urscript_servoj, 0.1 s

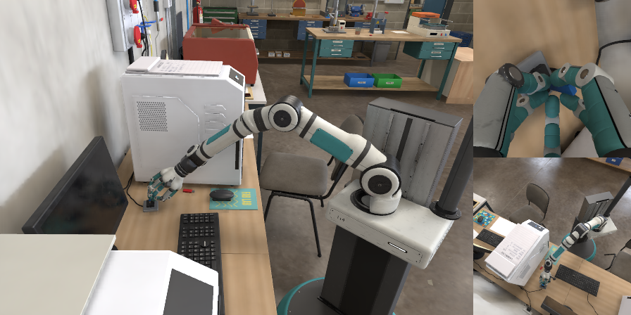R joints 68 58 72 -105 -26 157, 457 -711 54, 62 -41 -67, -40 -90 18, 17, tips 0 -16 143, 15 -10 144, 8 18 145, -8 11 142, -12 -4 142. Torso joints 608. Camera 1026 278 859, -64 -60 -49, -69 72 2
servoj([1.1910, 1.0150, 1.2651, -1.8263, -0.4490, 2.7486])
rq_move(228)
set_thumb([0.000, -0.016, 0.143])
set_index([0.015, -0.010, 0.144])
set_middle([0.008, 0.018, 0.145])
set_ring([-0.008, 0.011, 0.142])
set_little([-0.012, -0.004, 0.142])
set_torso([0.608])

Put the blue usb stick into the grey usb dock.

servoj([1.1904, 1.0175, 1.2665, -1.8187, -0.4477, 2.7411])
rq_move(252)
set_index([0.011, -0.004, 0.142])
set_middle([0.008, 0.010, 0.142])
set_little([-0.011, -0.004, 0.142])
